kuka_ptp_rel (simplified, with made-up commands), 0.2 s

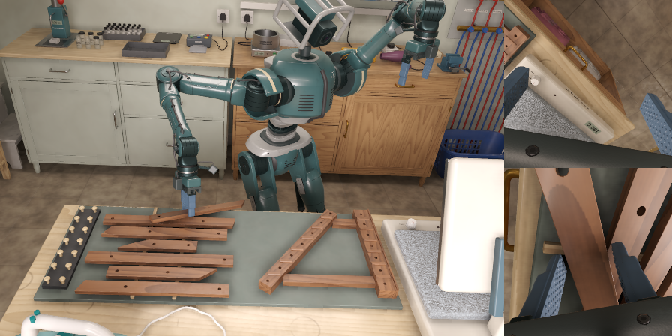R joints 81 135 -104 122 78 -54 88, 169 -576 44, 25 -15 -96, 96 -10 27, 46. L joints 152 19 -122 75 -35 102 -135, 414 117 451, 1 0 -100, 0 100 0, 110. Torso joints 408. Base. Camera 1171 -1106 952, -66 51 -55, 59 81 5

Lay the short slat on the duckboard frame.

R: PTP_REL {A1 0.04, A2 -0.31, A3 -0.40, A4 -0.34, A5 -0.18, A6 0.33, A7 0.05}
